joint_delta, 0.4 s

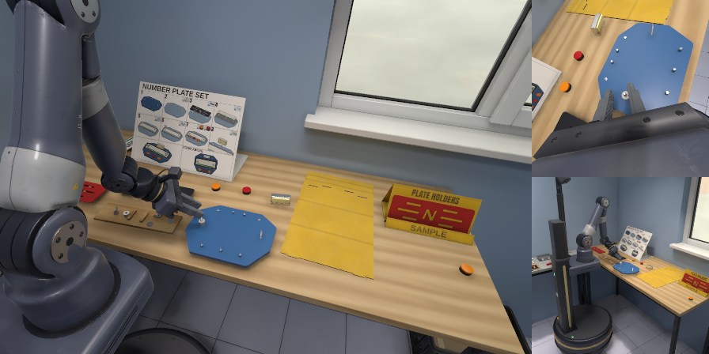R joints -5 38 134 -114 42 -9, 367 -109 879, 41 -58 -70, -82 -57 -1, 27. Torso joints 515. Base. Camera -136 -410 1426, 78 17 -60, 25 -97 5

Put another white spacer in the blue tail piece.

R253459461856564391500 B500500500
